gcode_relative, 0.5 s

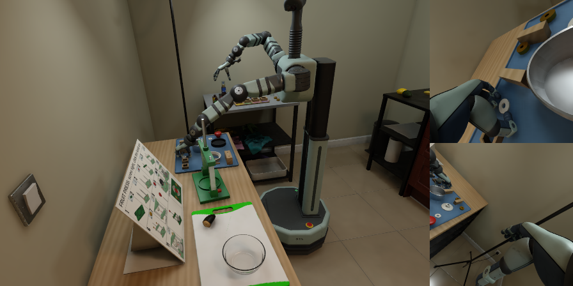R 464 -234 1157, 6 10 -99, 98 17 8, 81, tips 13 -10 103, 18 89 104, 3 90 105, -11 90 102. L 683 262 844, 1 0 -100, -98 21 -1, 19, tips 14 -18 91, 14 -62 91, 5 -37 62, -8 -34 55. Base. Camera 388 1449 1529, 9 -89 -45, -100 -6 -7

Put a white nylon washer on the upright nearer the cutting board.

T2 G91 G1 X0.0 Y0.0 Z0.0 A0.0 B0.0 C0.0 S11.8
T2 M100 (thumb) -0.1 -5.2 -0.2
T2 M100 (index) 0.4 6.8 0.1
